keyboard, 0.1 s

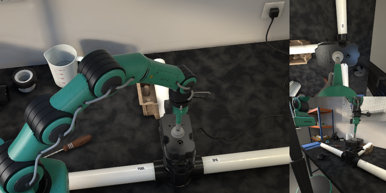R 91 1330 872, 0 100 -1, 13 -1 -99, 0. Camera 1542, -1 79 61, 100 1 0

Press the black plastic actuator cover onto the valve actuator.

> f3
